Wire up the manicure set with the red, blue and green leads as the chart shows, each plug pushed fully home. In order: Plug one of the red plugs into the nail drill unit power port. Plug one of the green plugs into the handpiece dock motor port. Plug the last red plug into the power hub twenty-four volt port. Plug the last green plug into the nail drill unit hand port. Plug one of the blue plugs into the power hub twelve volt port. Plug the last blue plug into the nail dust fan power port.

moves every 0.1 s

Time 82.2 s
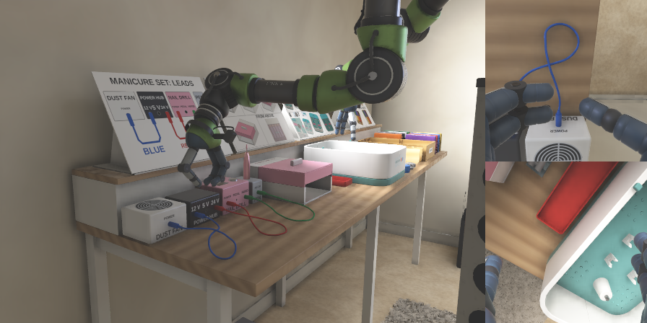C510 R601540622497600504490495599126t500425646i512574647m488574647e635450566 L478553458501600490437493423022t500520629i512481631m488481631e569494439

L502501500500500500500
hold
hold
hold
hold
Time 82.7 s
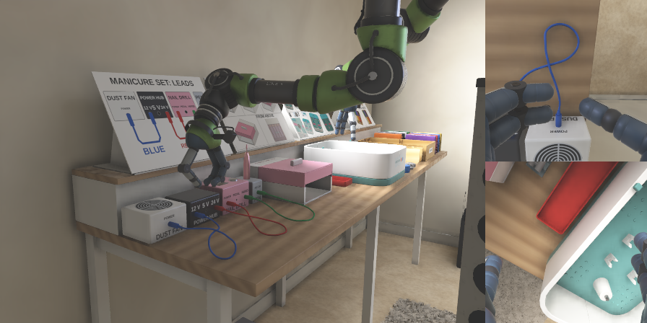C510 R601540622497600504490495599126t500425646i512574647m488574647e635451566 L478554458501600490437493423022t500520629i512481631m488481631e569494439

hold
hold
hold
hold
hold
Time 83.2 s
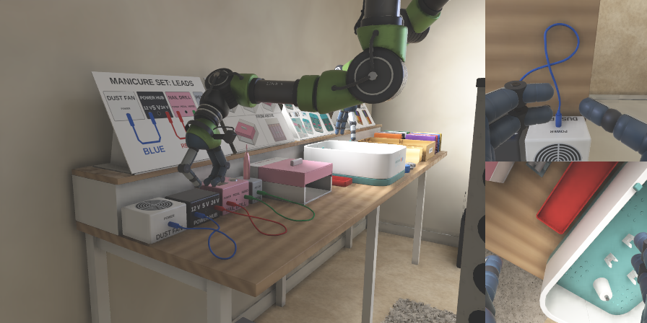C510 R601540622497600504490495599126t500425646i512574647m488574647e635451566 L478554458501600490437493423022t500520629i512481631m488481631e569494439

done
